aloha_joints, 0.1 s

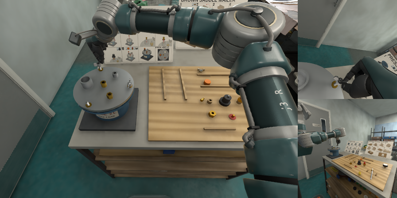R joints 103 7 -98 77 83 -50 31, 603 197 197, 7 3 -100, 69 72 7, 0, tips 16 40 124, 16 54 125, 7 45 63, -10 43 56, -22 42 51. Torso joints 655. Base. Head 0 52. Camera 130 -1 540, 62 0 -79, 0 -100 0
[1.800, 0.121, -1.714, 1.350, 1.447, -0.872, 0.535, 0.00, 0.016, 0.040, 0.124, 0.016, 0.054, 0.125, 0.007, 0.045, 0.063, -0.010, 0.043, 0.056, -0.022, 0.042, 0.051, 0.655, 0.000, 0.000, 0.000, 0.000, 0.901]

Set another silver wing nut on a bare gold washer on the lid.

[1.789, 0.126, -1.722, 1.361, 1.430, -0.862, 0.547, 0.00, 0.019, 0.054, 0.119, 0.019, 0.040, 0.120, 0.007, 0.045, 0.063, -0.010, 0.044, 0.055, -0.021, 0.041, 0.051, 0.655, 0.000, 0.000, 0.000, 0.000, 0.901]
